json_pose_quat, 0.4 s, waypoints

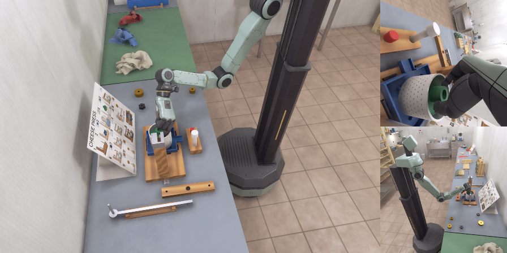R 592 367 977, 46 25 -85, -47 88 0, 24, tips 19 26 149, 20 85 150, 8 54 76, -13 52 68. Base. Camera 436 1217 1969, 1 -66 -75, -100 2 -3
{"arm": {"position": [0.592, 0.367, 0.977], "rotation": [0.264, -0.233, 0.934, 0.068], "gripper": 0.024, "thumb": [0.019, 0.026, 0.149], "index": [0.020, 0.085, 0.150], "middle": [0.008, 0.054, 0.076], "ring": [-0.013, 0.052, 0.068]}, "base": [0.000, 0.000, 0.000]}

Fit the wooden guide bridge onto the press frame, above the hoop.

{"arm": {"position": [0.593, 0.367, 0.981], "gripper": 0.030, "thumb": [0.020, 0.021, 0.149], "index": [0.020, 0.090, 0.150], "middle": [0.007, 0.052, 0.088], "ring": [-0.013, 0.049, 0.077]}}
